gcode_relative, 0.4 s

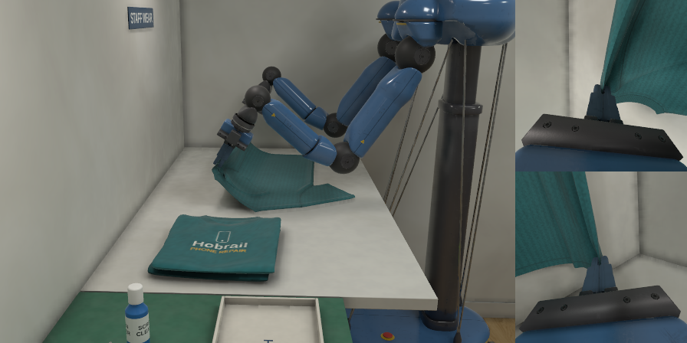R 646 -316 136, 51 0 -86, 86 0 51, 4. L 646 309 137, 51 0 -86, -86 0 -51, 4. Base. Camera 390 1894 559, 9 -96 -27, -100 -9 0

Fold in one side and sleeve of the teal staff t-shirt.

T1 G91 G1 X37.2 Y0.1 Z-43.6 A-0.4 B11.3 C0.0 S5.6
T2 G91 G1 X37.2 Y-0.4 Z-43.4 A0.3 B11.5 C-0.1 S0.0
